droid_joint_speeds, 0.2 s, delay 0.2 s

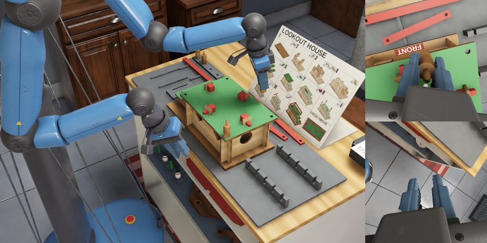R joints -11 -26 132 0 -81 -69, 363 -159 209, 42 9 -90, 90 -19 40, 20. L joints -10 27 80 -4 -96 16, 632 136 235, 21 3 -98, 12 -99 -1, 21. Torso joints 833. Base. Camera 430 -1030 1063, -5 76 -65, 100 3 -5

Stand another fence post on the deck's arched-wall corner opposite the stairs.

[-0.02, 0.00, 0.00, -0.01, 0.00, 0.02, 0.79, -0.19, 0.17, -0.52, -0.01, 0.35, 0.12, 1.00, 0.000, 0.000, 0.000, 0.00]
